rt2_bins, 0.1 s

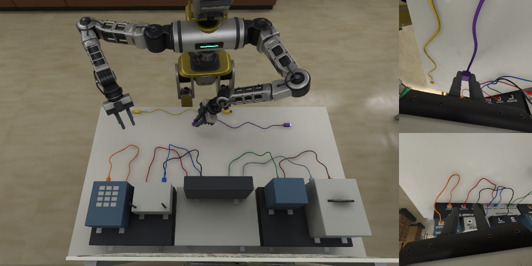R 359 -369 975, 56 20 -80, -35 94 0, 33. L 316 -71 870, 7 -57 -82, 99 12 0, 17. Base. Camera 861 -89 1864, -44 2 -90, 8 100 -1

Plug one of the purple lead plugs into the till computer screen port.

0 128 128 128 128 128 128 179 131 137 146 128 128 154 255 128 128 128
